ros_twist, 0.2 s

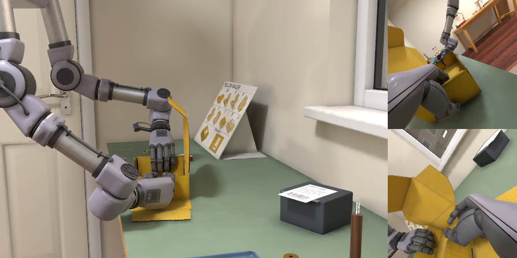R 374 -79 865, 5 100 -3, 99 -6 -12, 2, tips 19 34 123, 21 58 124, 5 43 72, -11 41 64, -27 38 57. L 365 132 826, 0 -23 -97, 0 97 -23, 26, tips 15 -30 123, 23 -70 125, 5 -72 124, -13 -71 121, -33 -69 109. Base. Camera 367 -1242 1180, 8 98 -16, 100 -9 -1

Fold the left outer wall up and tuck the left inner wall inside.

right_twist: {linear: {x: 0.000, y: 0.000, z: 0.000}, angular: {x: 0.00, y: 0.00, z: 0.00}}
right_gripper: {position: 0.012}
right_thumb: {thumb_x: 0.000, thumb_y: 0.000, thumb_z: 0.000}
right_index: {index_x: 0.000, index_y: 0.000, index_z: 0.000}
right_middle: {middle_x: 0.000, middle_y: 0.000, middle_z: 0.000}
right_ring: {ring_x: 0.000, ring_y: -0.001, ring_z: 0.006}
right_little: {little_x: 0.000, little_y: 0.000, little_z: 0.000}
left_twist: {linear: {x: 0.003, y: 0.019, z: 0.003}, angular: {x: -0.02, y: -0.04, z: -0.04}}
left_gripper: {position: 0.007}
left_thumb: {thumb_x: 0.003, thumb_y: -0.019, thumb_z: -0.003}
left_index: {index_x: -0.001, index_y: 0.016, index_z: -0.004}
left_middle: {middle_x: 0.000, middle_y: 0.010, middle_z: 0.000}
left_ring: {ring_x: 0.001, ring_y: -0.007, ring_z: 0.004}
left_little: {little_x: 0.004, little_y: 0.007, little_z: 0.000}
cmd_vel: {linear: {x: 0.000, y: 0.000}, angular: {z: 0.00}}
